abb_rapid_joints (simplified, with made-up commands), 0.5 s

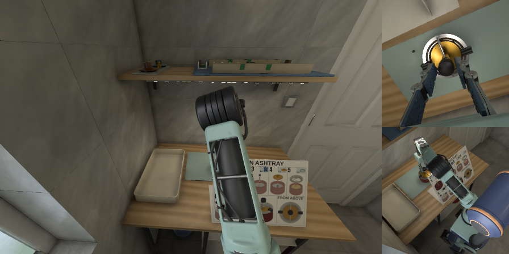R joints -15 39 -40 89 27 62 163, 557 -115 153, 0 0 -100, 25 97 0, 41. Torso joints 329. Base. Camera 10 128 688, 85 -7 -52, -8 -100 0
MoveAbsJ [-14.6,38.6,-39.6,88.9,26.9,62.3,162.7], v10, fine, tool0;
g_MoveTo 41.1;
Set_torso [328.6];
Set_base [0.0,0.0,0.0];

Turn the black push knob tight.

MoveAbsJ [-7.9,35.9,-29.0,88.8,19.1,60.4,120.8], v100, fine, tool0;
Set_base [0.0,-0.1,0.0];
